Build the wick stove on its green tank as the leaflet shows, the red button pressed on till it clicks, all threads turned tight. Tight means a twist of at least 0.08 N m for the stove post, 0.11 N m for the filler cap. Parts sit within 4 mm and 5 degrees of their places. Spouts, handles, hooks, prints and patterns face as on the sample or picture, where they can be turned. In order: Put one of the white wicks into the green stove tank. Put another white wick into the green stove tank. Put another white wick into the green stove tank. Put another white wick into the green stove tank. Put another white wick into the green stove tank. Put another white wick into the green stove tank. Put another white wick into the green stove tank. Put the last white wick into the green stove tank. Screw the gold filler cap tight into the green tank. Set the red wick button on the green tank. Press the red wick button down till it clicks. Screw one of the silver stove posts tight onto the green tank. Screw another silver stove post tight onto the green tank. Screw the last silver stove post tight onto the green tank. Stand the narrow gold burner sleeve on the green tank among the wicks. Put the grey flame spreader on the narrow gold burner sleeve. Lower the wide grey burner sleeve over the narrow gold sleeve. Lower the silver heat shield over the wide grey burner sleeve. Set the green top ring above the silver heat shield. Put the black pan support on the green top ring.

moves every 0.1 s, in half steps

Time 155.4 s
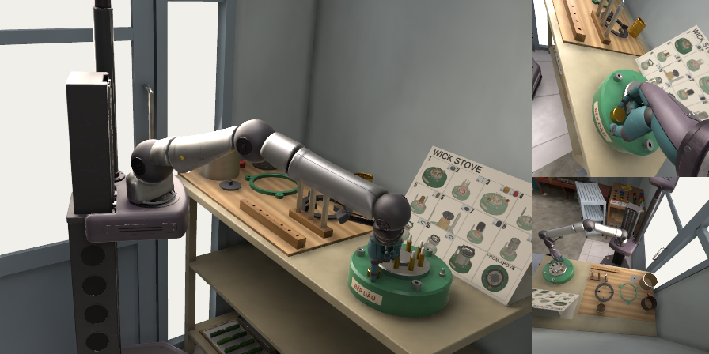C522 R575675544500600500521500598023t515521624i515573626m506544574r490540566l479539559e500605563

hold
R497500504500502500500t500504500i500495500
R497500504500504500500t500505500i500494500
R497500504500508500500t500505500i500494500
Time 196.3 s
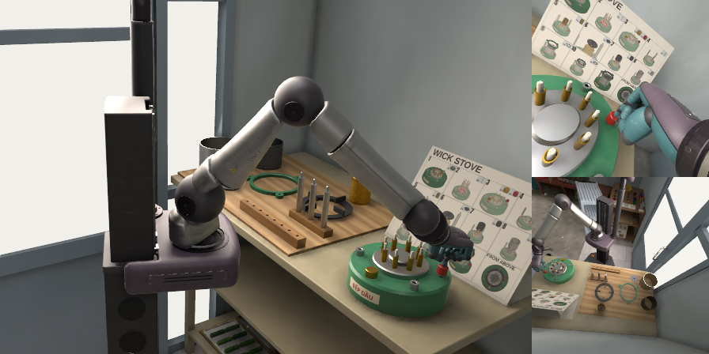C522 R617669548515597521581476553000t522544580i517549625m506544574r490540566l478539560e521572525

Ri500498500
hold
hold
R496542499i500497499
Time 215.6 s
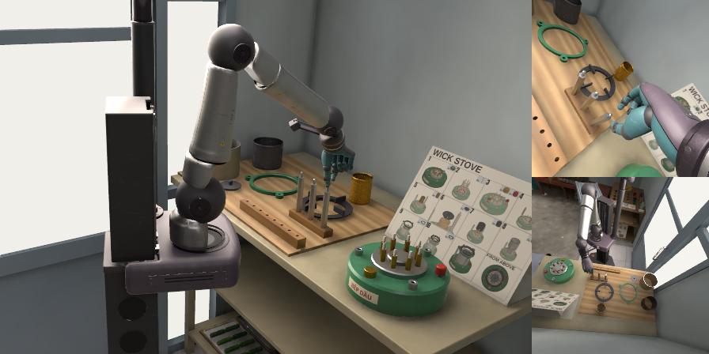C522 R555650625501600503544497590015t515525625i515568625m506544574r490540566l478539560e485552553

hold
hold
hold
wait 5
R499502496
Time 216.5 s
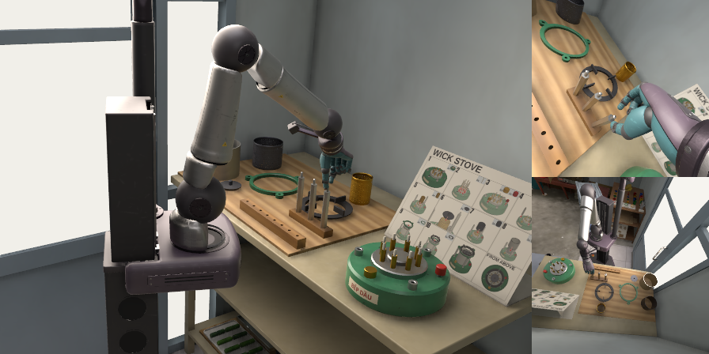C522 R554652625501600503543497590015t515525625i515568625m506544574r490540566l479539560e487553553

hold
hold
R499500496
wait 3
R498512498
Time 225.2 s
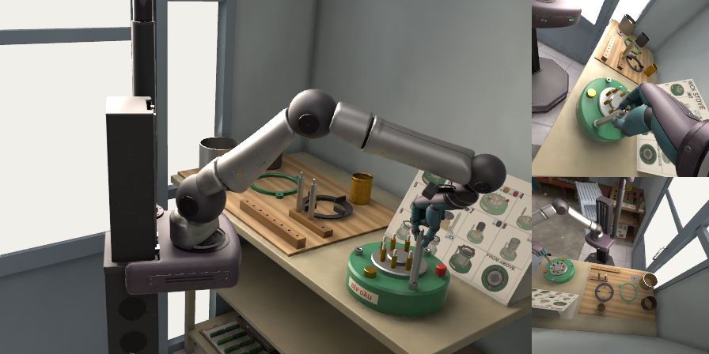C522 R596646534498600504460495591003t516534624i516560625m507545562r490542556l478542551e528577525

hold
R498504502496500497500
R497504504491500496500
hold
hold
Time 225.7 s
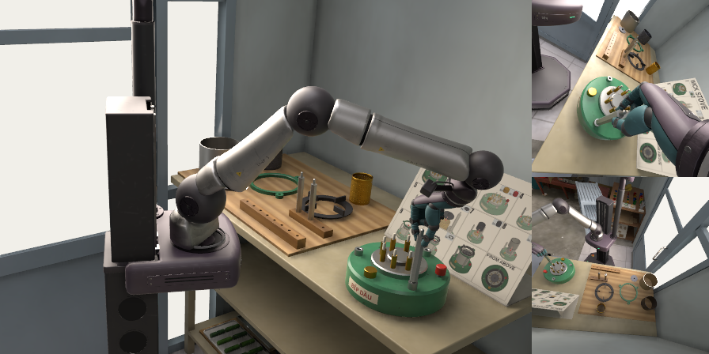C522 R596646534500600501460499592003t516534624i516559625m507545562r490542556l478542551e527576526

hold
hold
R498504502500516500500t502522492r500501500
R496504501500536500500
R496504501500574500500
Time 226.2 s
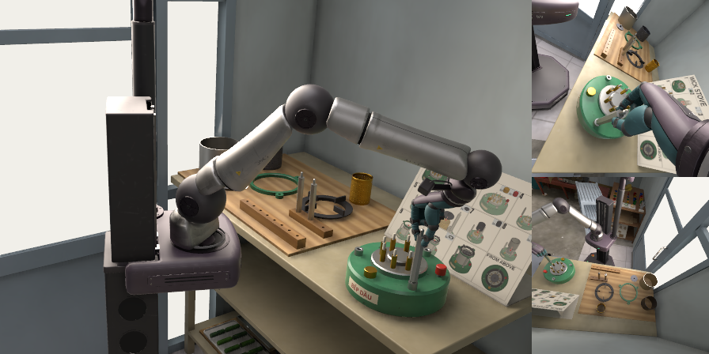C522 R596646534500600500466500594003t516534624i516559625m507545562r490543556l478542551e525575527

R496504501500608500500
R498504502500634500500e407424539
R498504502500648498500
R498504502500652498500
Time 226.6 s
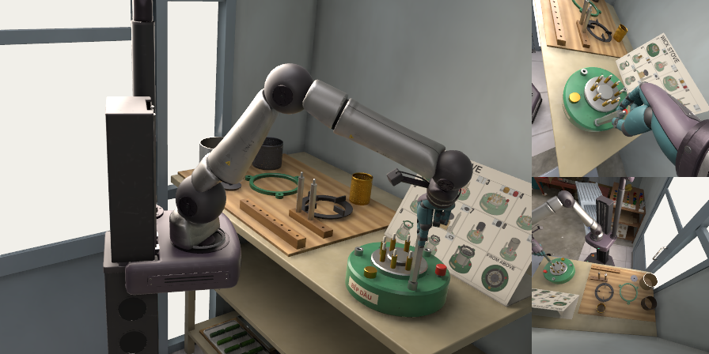C522 R596647534500600499528501596003t515533624i516559625m507545562r490543556l478542551e513565531

R498504502500652498500
R498504500500646498500
R496504499500640498500
R496504499500626498500
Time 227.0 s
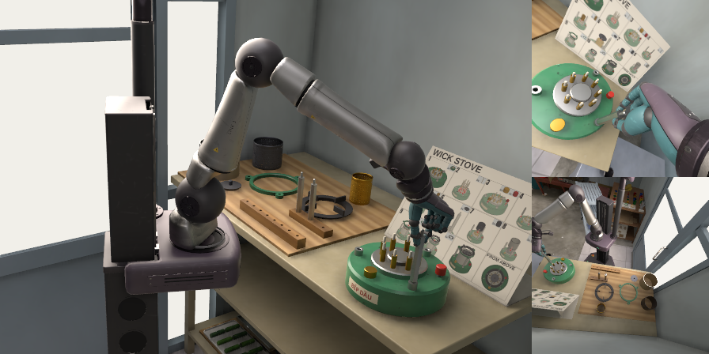C522 R596647534499600499588501547003t514534624i516559625m507545562r490543556l478542551e499556542

R496504499500610498500
R498504500500596498500t505523491
R498504500500588498500
R498504500500586498500
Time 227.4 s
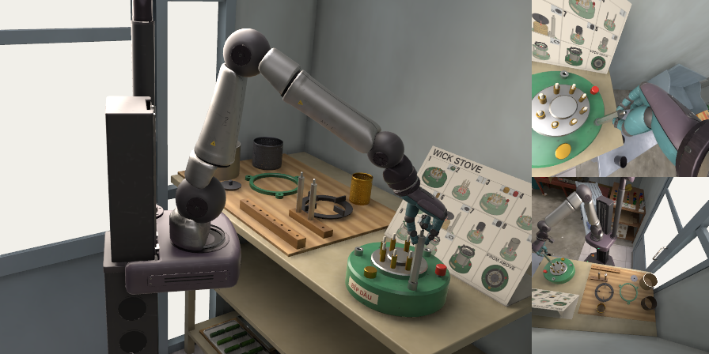C522 R595647533499600500600501493003t514535624i516560625m507545562r490543556l478542551e493554552

R498504502498586498500
R498504500498588498500
R498504500498598500500
R498504500498614500500e543538623
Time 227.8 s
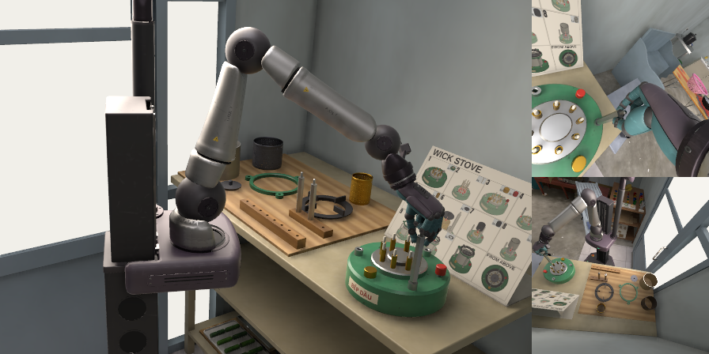C522 R595647534500600501585501448003t514535624i516560625m507545562r490543556l478542550e494555564

R498504498498632500500
R498502500496644499500
R498502500496650499500
R498502500496652499500
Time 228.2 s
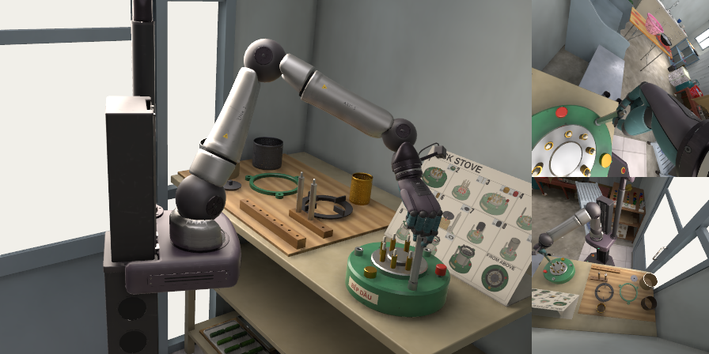C522 R595647534500600501529501404003t515535624i516560625m507545562r490543556l478542550e505565584

R496504499498654500500
R496504499500654500500t505522492
R496504499500632502500
R496504499502588502500
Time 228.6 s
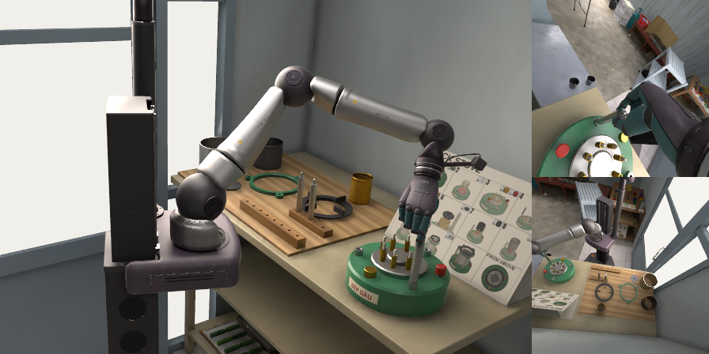C522 R595647534501600500450500413003t515534624i516560625m507545562r490543556l478542550e524580590

hold
hold
hold
hold
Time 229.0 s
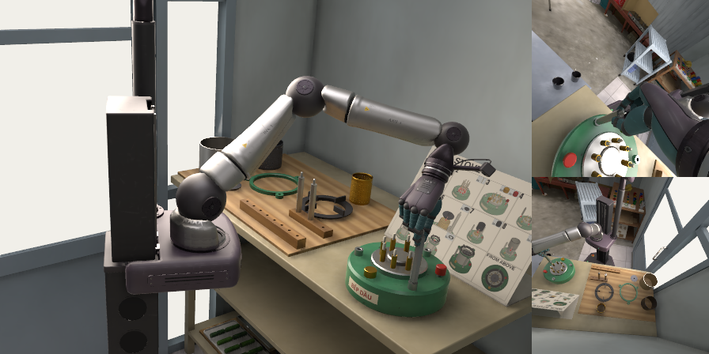C522 R595647534501600500435500424003t516534624i516560625m507545562r490543556l478542550e529584588

R498500498500500500500
hold
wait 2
R496502497500496500500t502520492i503482494
R496504499500490500500t501509497i501492498
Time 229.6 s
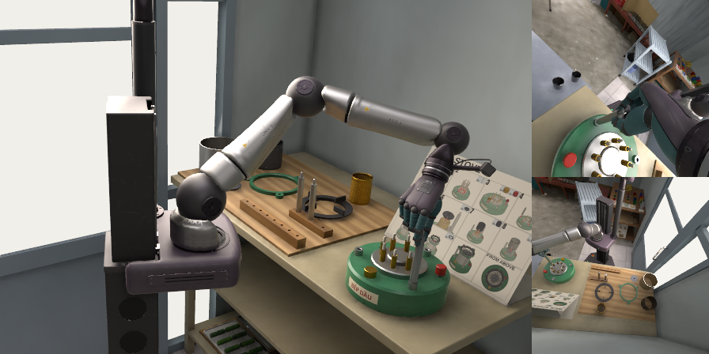C522 R595647534500600500435500424003t517535624i516560625m507545562r490543556l478542550e529584588

R496504499500480500500t500499500i500501500
R496504499500466500500t500498500i500503500
R498502498500434500500t500496500i500505500
R498498498500398500500t499494500i500506500m500500502r500499502l500499501
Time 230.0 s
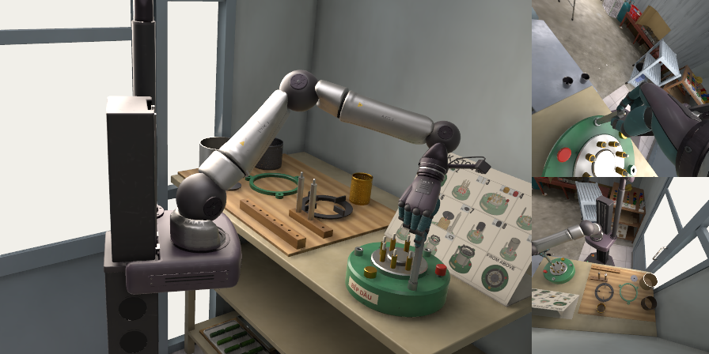C522 R595647534500600500454500411009t517531624i516564625m507545562r490543556l478542551e525581590

R498496498500370500500t498494500i499504500m500499507r500500504l501498505
R498496500500358500500t498497500m500500507r500499504l500498504
R500498500498352500500t499499500m500499504r500498506l501499506
R500500500498352500500m500500502r500498505l500499504
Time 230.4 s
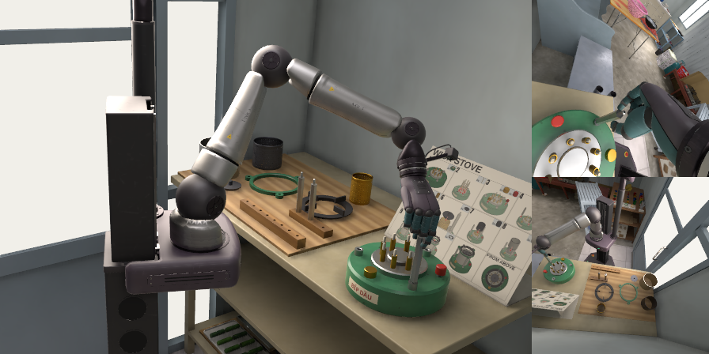C522 R595646533499600501528501404014t515526624i515567625m507544569r490541562l478540556e508567586

R500502500498360498500m500500502r500499504l501499504
R500502502500368498500l500500502
R500500500500380498500m499500502r500500502
R500498500500394498500m499500502l500500501
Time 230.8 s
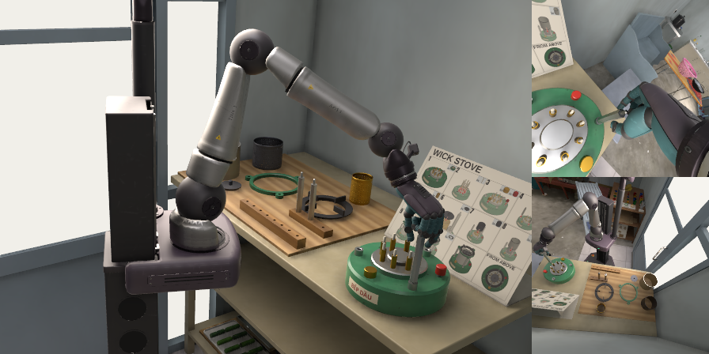C522 R595647534498600501584502446014t515526624i515567625m506544571r490541565l478539559e496556568

R500496498499406496500m500500502
R500494498499412496500m500500502
R498496498501414496500m500500502
R498496498500412498500m500500502
